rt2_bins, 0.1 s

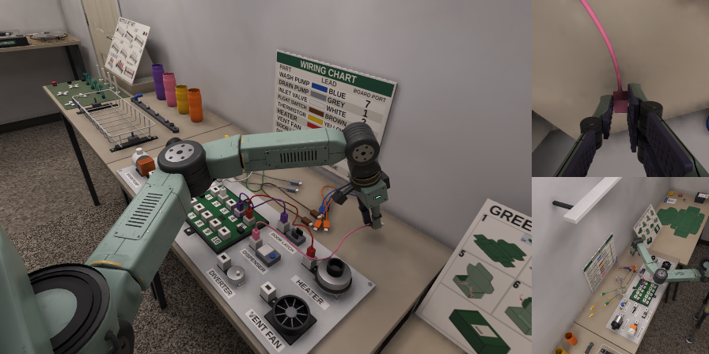R 878 -53 925, 33 -18 -93, 47 88 0, 15. Base. Camera 271 -289 1450, 57 60 -57, 74 -67 3

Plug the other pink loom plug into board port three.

0 128 128 146 128 128 128 255 128 128 128
